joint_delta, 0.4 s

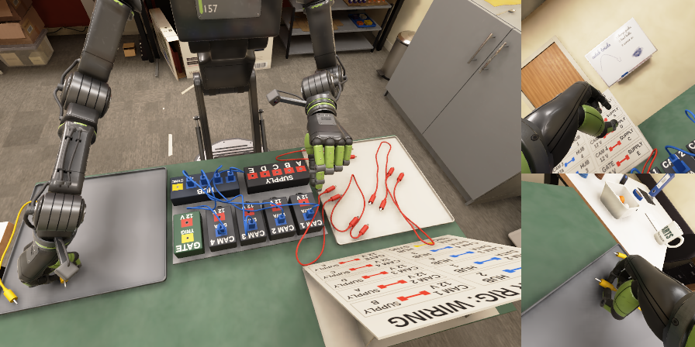R joints 41 29 -25 53 3 -77 76, 581 -468 4, -1 1 -100, 34 -94 -1, 2, tips 17 34 106, 18 57 107, 6 45 63, -10 43 56, -22 41 51. L joints 18 18 -26 116 -7 -45 29, 569 98 229, 71 -15 -68, -66 17 -73, 12, tips 15 -27 124, 15 -66 125, 6 -43 74, -10 -41 66, -21 -39 59. Torso joints 432. Base. Camera 792 -79 625, -54 16 -82, 21 98 5

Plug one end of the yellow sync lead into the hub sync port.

R502496498487497510502498t501504499i501495498m500499500r500499500l501499501 L500500500500500500500501t500500500i500500500m500500500r500500499l501501499 B500500500
